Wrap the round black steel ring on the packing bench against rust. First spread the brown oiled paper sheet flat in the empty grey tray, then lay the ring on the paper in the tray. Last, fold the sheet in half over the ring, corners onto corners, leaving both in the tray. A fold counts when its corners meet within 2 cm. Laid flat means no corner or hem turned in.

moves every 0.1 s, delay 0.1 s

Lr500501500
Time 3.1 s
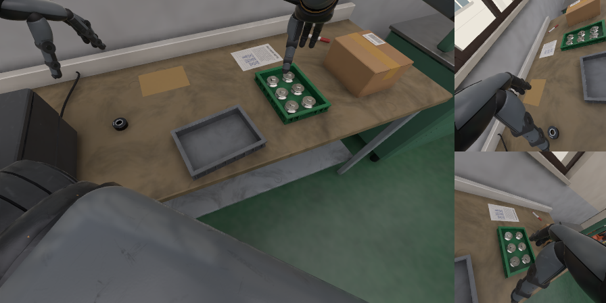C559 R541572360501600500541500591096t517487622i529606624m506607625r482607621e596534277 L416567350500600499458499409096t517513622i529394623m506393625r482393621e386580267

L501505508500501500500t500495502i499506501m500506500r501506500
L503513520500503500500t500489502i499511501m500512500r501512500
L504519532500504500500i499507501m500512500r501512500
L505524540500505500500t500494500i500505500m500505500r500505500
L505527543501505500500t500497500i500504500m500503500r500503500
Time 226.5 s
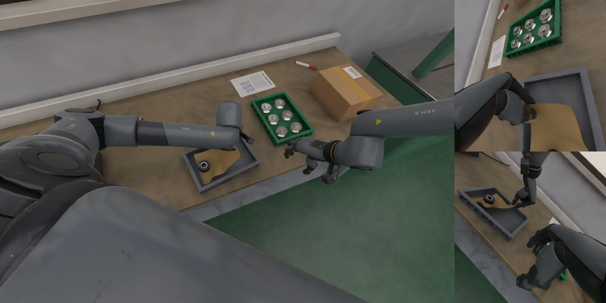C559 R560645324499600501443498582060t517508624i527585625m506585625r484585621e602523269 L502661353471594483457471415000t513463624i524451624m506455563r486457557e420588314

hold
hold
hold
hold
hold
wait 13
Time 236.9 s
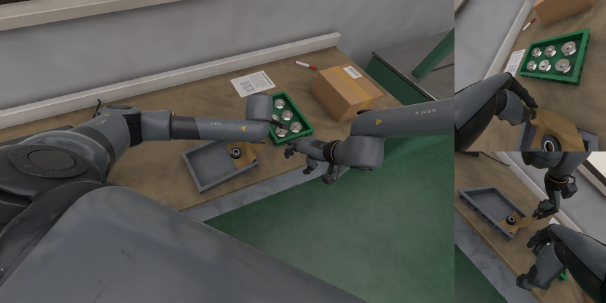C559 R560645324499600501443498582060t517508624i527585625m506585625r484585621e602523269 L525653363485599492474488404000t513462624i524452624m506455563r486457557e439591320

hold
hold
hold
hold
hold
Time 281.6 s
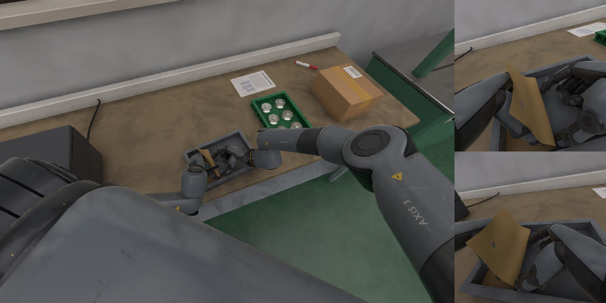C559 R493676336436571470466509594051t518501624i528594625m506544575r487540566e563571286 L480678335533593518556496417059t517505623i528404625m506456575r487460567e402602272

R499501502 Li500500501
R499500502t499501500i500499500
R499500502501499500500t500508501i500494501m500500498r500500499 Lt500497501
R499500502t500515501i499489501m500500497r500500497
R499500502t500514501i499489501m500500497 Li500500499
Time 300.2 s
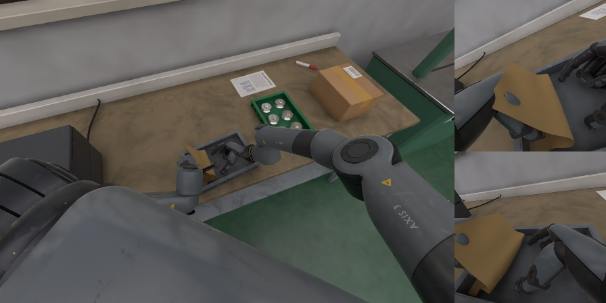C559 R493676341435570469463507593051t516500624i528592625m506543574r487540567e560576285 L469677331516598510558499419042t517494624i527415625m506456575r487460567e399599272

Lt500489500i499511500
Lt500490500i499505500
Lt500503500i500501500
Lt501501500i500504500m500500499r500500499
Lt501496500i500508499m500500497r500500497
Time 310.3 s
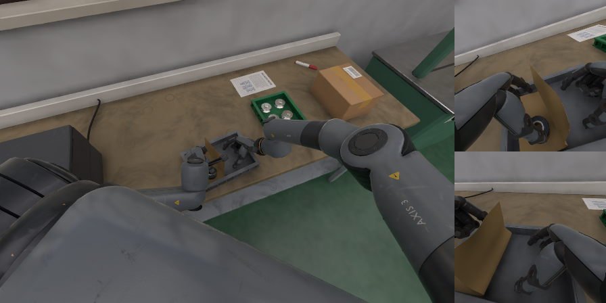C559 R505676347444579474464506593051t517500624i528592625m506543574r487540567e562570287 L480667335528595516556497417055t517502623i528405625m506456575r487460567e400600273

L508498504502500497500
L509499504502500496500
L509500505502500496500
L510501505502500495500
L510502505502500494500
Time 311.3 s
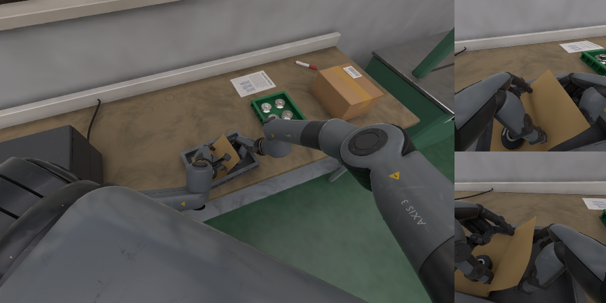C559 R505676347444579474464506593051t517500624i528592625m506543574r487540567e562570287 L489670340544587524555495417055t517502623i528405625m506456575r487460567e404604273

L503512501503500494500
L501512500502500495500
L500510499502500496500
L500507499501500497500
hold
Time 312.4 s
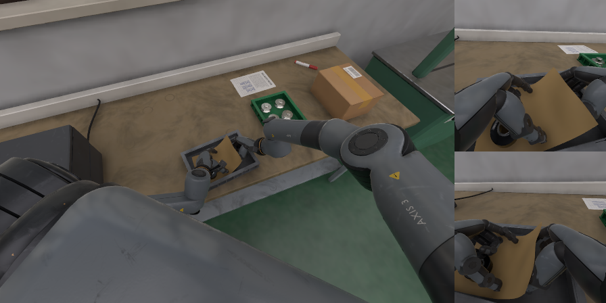C559 R505676347444579474464506593048t517502624i527589625m506543574r487540567e562570287 L491677340552580529555494417055t517502623i528405625m506456575r487460567e406606270

Rt500503500i500497500 L500504500501500498500
Rt500503500 L500505499
Ri500496500 L500506499
Rt501513500i499485499m500500498r500500498
Rt501522498i498477497m500500497r500500497 L500506499r500500503
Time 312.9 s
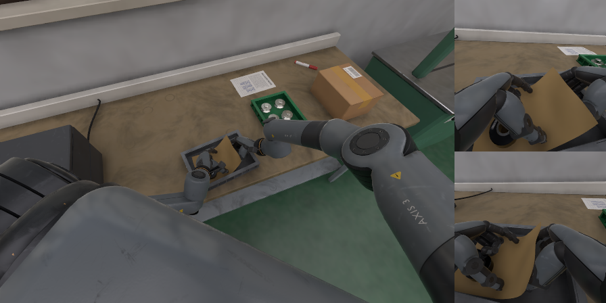C559 R505676347444579474465506594040t517507624i527583625m506543574r487540567e563570287 L491678341553579530555495416055t517502623i528405625m506456575r487459564e406606270

Rt501518498i499483497m500500497r500500497
Ri499492499m500500497r500500497
Rt500502500m500500497r500500497 Lr500501504
Rt499499500i500500501m500500497r500500497
Rt499498501i500501501m500500497r500500497
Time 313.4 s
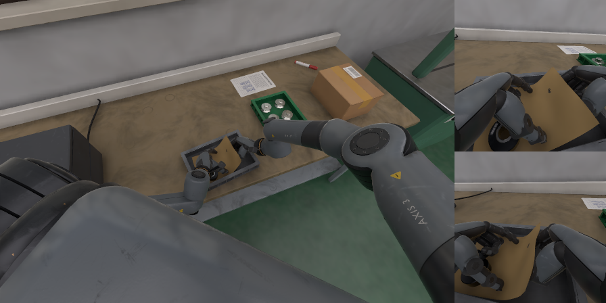C559 R505676347444579474465506594010t518526622i525563623m506544569r487540561e563570287 L491678340553579529555494416055t517502623i528405625m506456575r487460567e406606269

Rt499496501i500507502m500500501r500500501
Rt499491501i501513502m500500506r500500506
Rt500487501i502516501
Rt500486500i501515500m500501505r500500504 Lr500500499
hold
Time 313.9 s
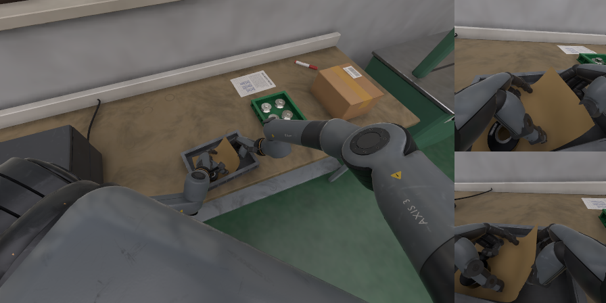C559 R505676347444579474465506594030t517515624i526578625m506543573r487540565e563570287 L491679340554579530555494417055t517502623i528405625m506456575r487460568e406606269

Rm500500501r500500501
Rt500499500i500499500 Lr500500499
R500500501t500495500i500504500 L500498500499500501500
L500496500499500503500r500500499
L500496502499500504500r500500499
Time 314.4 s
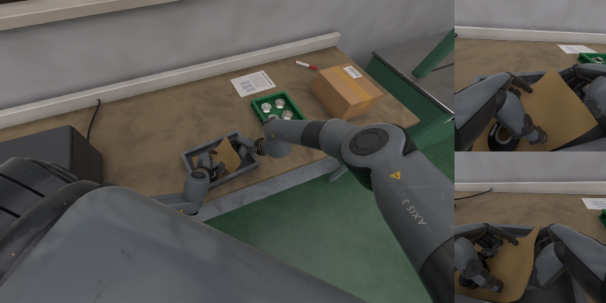C559 R505676347444579474465506594043t516506623i527586625m506544575r487540567e563570287 L491678340553580529555494417055t517502623i528405625m506456575r487460567e406606269

L500498503498500503500
L499499503499500503500
L499500503
L499502502
L500502501
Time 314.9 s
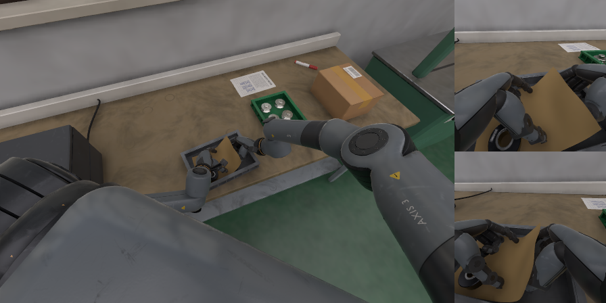C559 R505676347444579474465506594046t516504623i527589625m506544575r487540567e563570287 L490678341549583527555495416055t517502623i528405625m506456575r487460567e406606271

L500502500e500499504
L500502500
hold
hold
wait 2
R499500501 L500501500499500500500
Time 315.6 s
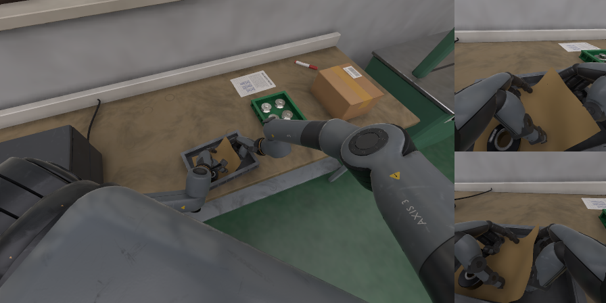C559 R505676347444579474465506594046t516504623i527589625m506544575r487540567e563570287 L490679342549583527555495417055t517503623i528405625m506456575r487460567e406606272

R499499501499499499500
R498499500 L500501500
R497500499
R496500498
R495499498
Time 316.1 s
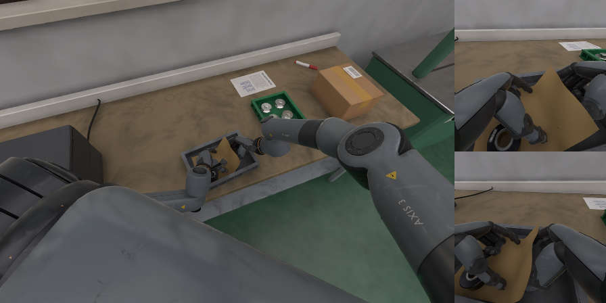C559 R504676347445579473464507593046t516504623i527589625m506544575r487540567e561570287 L490679342550583526555494417055t517503623i528405625m506456575r487460567e406606272

R495498498
R494498498 Lt499500500
R495498498
R495498498
R496499499
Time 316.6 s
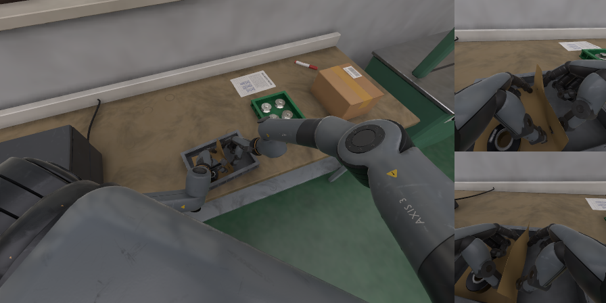C559 R501675346445579473464507593046t516504623i527589625m506544575r487540567e561569287 L490679342550583526555494417055t517503624i528405625m506456575r487460567e406606272

R496499498 Lt498500500
R497500498
hold
R499500499 L500501500
hold
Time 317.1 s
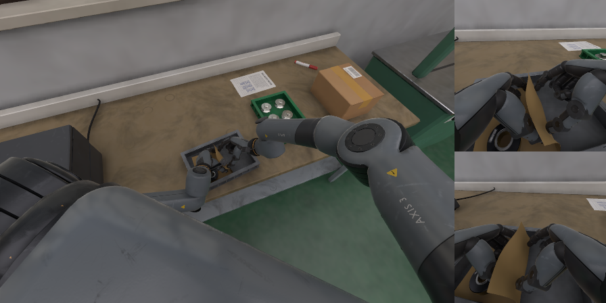C559 R499675345445579473464507593046t516504623i527589625m506544575r487540567e560568288 L490679342550583526555494417055t517503624i528405625m506456575r487460567e406606272

Lt498499500
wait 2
L500501500500500499500
R499500500
L499502500501500498500
R498500499
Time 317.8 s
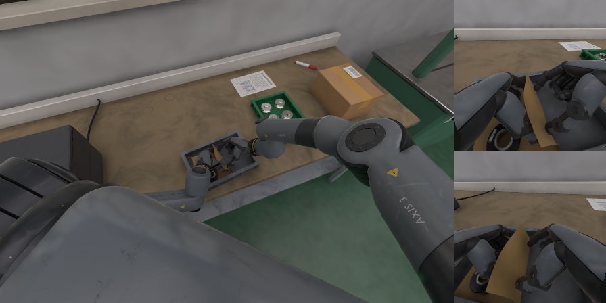C559 R499675345445579473464507593046t516504623i527589625m506544575r487540567e560568288 L490679342551582526555493417055t517502624i528405625m506456575r487460567e406606272

L499502500501500499500
hold
R499501500t501499500 L500501500
hold
hold
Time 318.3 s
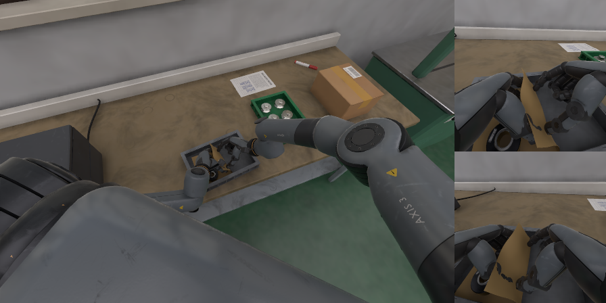C559 R498675345445579473464507593046t516504623i527589625m506544575r487540567e560568288 L490679342552581527555493417055t517503624i528405625m506456575r487460567e406605271

R501499500
R503499501t502500500
R505499502
R507499504t501500500
R508500505t499500500 Lt499499500
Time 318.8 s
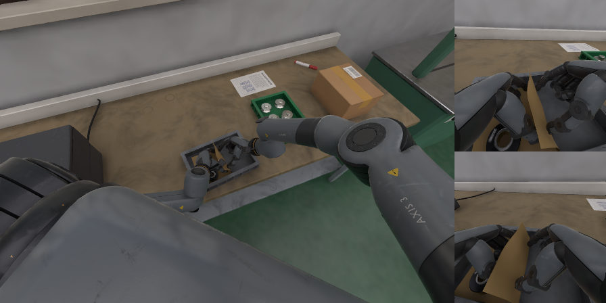C559 R500674346445579473464507593046t518504623i527589625m506544575r487540567e560568288 L490679342552581527555493417055t516503624i528405625m506456575r487460567e406605271

R509501505
R509501504
R509501505
R508501504
R505501503
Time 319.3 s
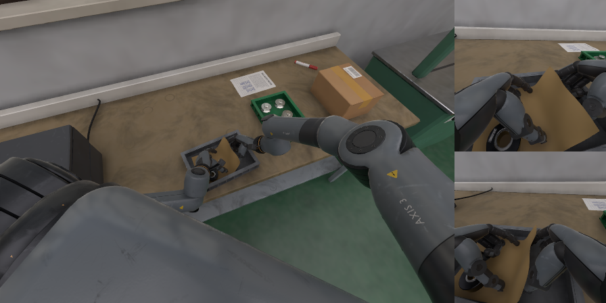C559 R505675348445579473464507593046t517504623i527589625m506544575r487540567e561569287 L490679342552581527555493417055t517503623i528405625m506456575r487460567e406605271

R503501502 Lt500499501
hold
Li500499501
hold
Lt500501500i500502500
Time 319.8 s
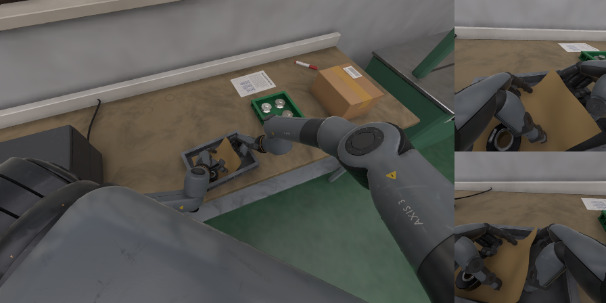C559 R506675349445579473464507593046t517504623i527589625m506544575r487540567e561570287 L490679342552581527555493416055t517502624i528405626m506456575r487460567e406605271

L500499500500500501500t500496500i499508500m500500499r500500499
L500495499t500487501i499515500m500500497r500500497
L500491499499500503500t500487501i499514500
L499488499499500504500t500493500i500507500m500500497r500500497
L498487499498500505500t500497499i500503499m500500497r500500497
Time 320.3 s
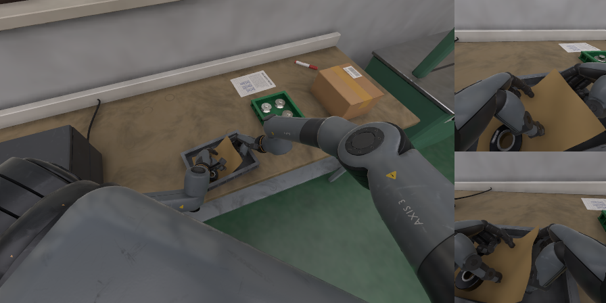C559 R506675349445579473464507593046t517504623i527589625m506544575r487540567e561570287 L490676341550583526555494416036t517491625i527420626m506456572r487460564e405605271

L496488498497500505500m500500497r500500497
L495488498497500506500t500509499i501488500m500500505r500500504
L494489496497500507500t500513499i502484500
L493491495497500507500
L492493495497500507500m500500501r500500502e496496505
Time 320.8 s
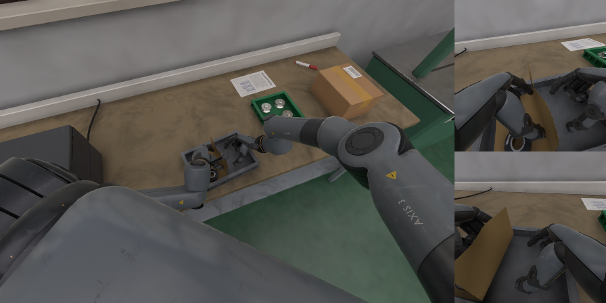C559 R506675349445579473464507593046t517504623i527589625m506544575r487540567e561570287 L487670339540589522555495417050t517499624i528408625m506456575r487460566e403603273

L491495495498500506500e496495504
L491496494498500505500e496495501
L490497493497500505500
L490498494498500505500
L492499496499499503500
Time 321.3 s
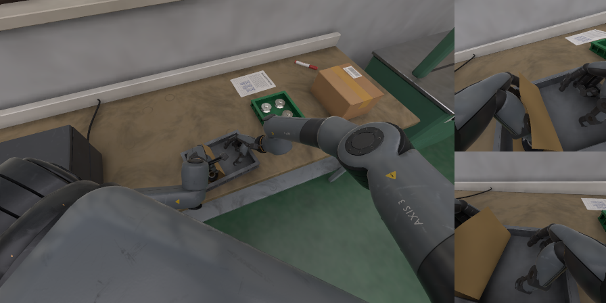C559 R506675349445579473464507593046t517504623i527589625m506544575r487540567e561570287 L481668336531594517555497417055t517502623i528406625m506456575r487460567e401600274

L495499497499500502500
L497499498
hold
hold
hold
L497500498
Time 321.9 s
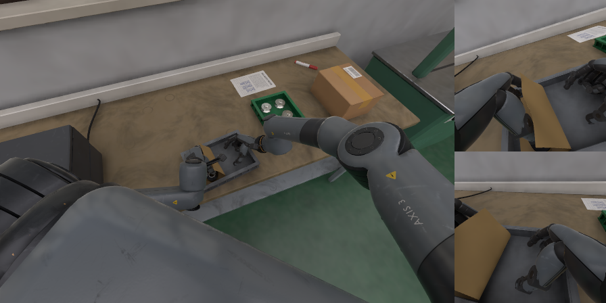C559 R506675349445579473464507593046t517504623i527589625m506544575r487540567e561570287 L479667335528595516555498417055t517502623i528406625m506456575r487460567e400599273

L494499497500500499500
L491499495501500498500
L490499494
L489500494501499498500
L489500495
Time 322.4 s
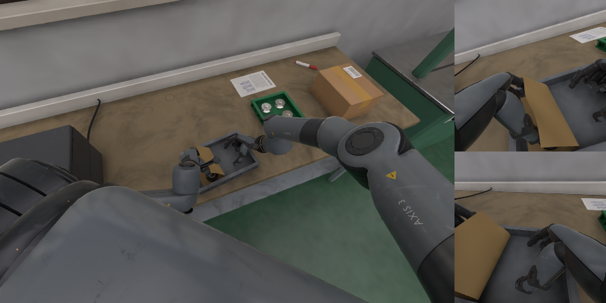C559 R506675349445579473464507593046t517504623i527589625m506544575r487540567e561570287 L475667333530594517555497417055t517502623i528406625m506456575r487460567e396596271

L491501495501500498500
L494500496
hold
hold
hold
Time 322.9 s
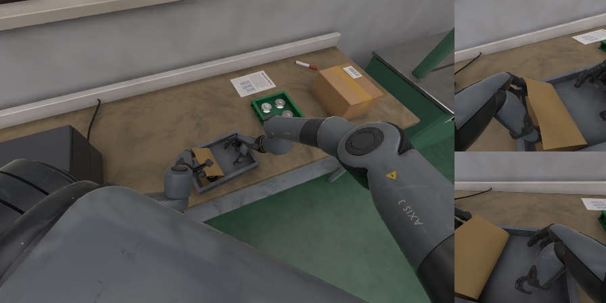C559 R506675349445579473464507593046t517504623i527589625m506544575r487540567e561570287 L472667331532593518556497417055t517502623i528406625m506456575r487460567e393593268

hold
L496501498500500499500
L492501496e493491499
L489501494501500499500e492489498
L488502493
L487503493501500499500
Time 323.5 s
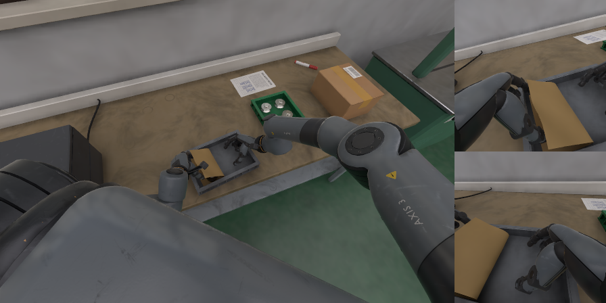C559 R506675349445579473464507593046t517504623i527589625m506544575r487540567e561570287 L468667329534592519556497417055t517502623i528406625m506456575r487460567e391589267

L488502494
L490502495501500499500
L493502496
L496501498500500499500
hold
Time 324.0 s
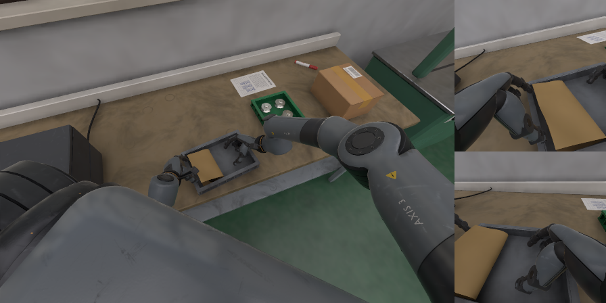C559 R506675349445579473464507593046t517504623i527589625m506544575r487540567e561570287 L463669327535591520556497417055t517502623i528406625m506456575r487460567e388585264

hold
hold
hold
R500500499500501500500t500503500i500496500 L501502500502500497500t500503500i500497500
Rt500509500i499491500 L501505500504500493500t500504500i501496500
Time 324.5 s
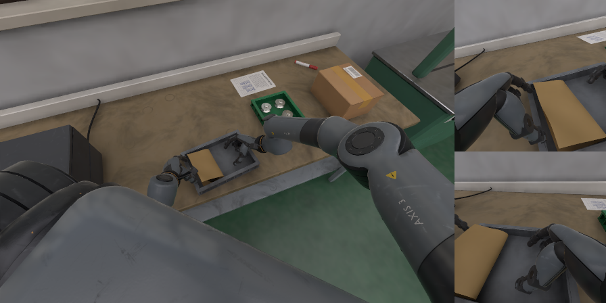C559 R506675349445579473465507593046t517504623i527588625m506544575r487540567e561570287 L463669327536591521555497417055t517502623i528405625m506456575r487460567e387584264

R499500498t500512500i499488500 L503505500505500491500e501503485
R498500497499501500500t500511500i499490500 L505504500505500490500e503507479
R499500497t500502500i499495500 L507501502503501493500e505509482
R500500498t500501500i500497500 L508498503502501497500e505509489
R499501499500501500500t500501500i500499500 L509494504501500499500e505508494
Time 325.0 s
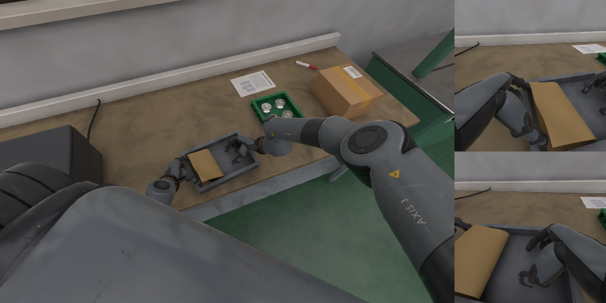C559 R505675348444579473466508594028t517515623i526575625m506544575r487540567e562569287 L466670328549583527554495416061t517506623i528401625m506456575r487460567e389587256

R499501499499501500500t500503500 L509493505e505507496
R500500499i500497500 L508493505499500501500
Rt500506500i499493499m500500498r500500498 L508494504
Rt500501500i500501500m500501500r500500501 L509494504500500501500
Rm500500501r500500501 L510495505500500502500
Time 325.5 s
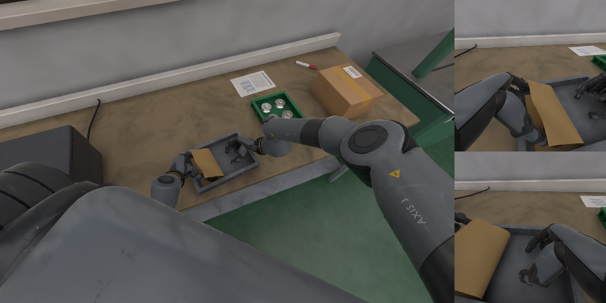C559 R505675347444579473467509594021t517520623i526570625m506544574r487540566e562569287 L470667330548584526555495416061t517506623i528401625m506456575r487460567e391590255

Rm500500501r500500501 L510497505
Ri500501500 L511498505499500501500
L510499505
L510499505500500501500
L510500505
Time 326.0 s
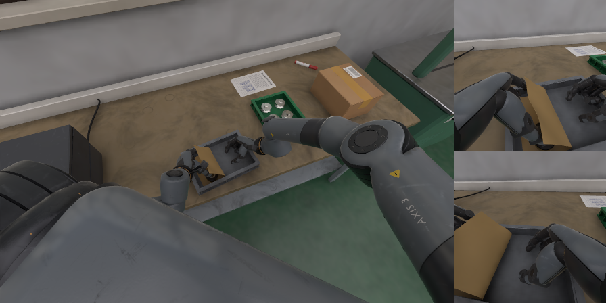C559 R505675347444579473467509594024t517518623i526574625m506544575r487540567e562569287 L476666333546585526555495416061t517506623i528401625m506456575r487460567e394595258

L510500505499500501500
L508500504
L506500503
hold
L501500501
